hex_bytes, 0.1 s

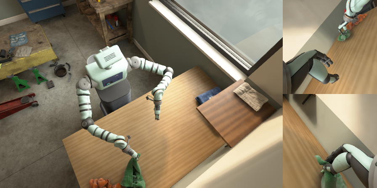R -1 1233 125, 29 92 -26, 70 -39 -60, 1, tips 12 27 105, 18 40 105, 3 41 107. L 148 1145 428, 1 99 -17, -10 17 98, 34, tips 12 -16 104, 18 -62 106, 3 -63 105. Base. Camera 1342, 2 88 48, 100 -3 0

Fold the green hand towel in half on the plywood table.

81B82A75D7CB7EF825FFF80080080080080080080080080080080080080080080093B800800800800800800800800800800800800
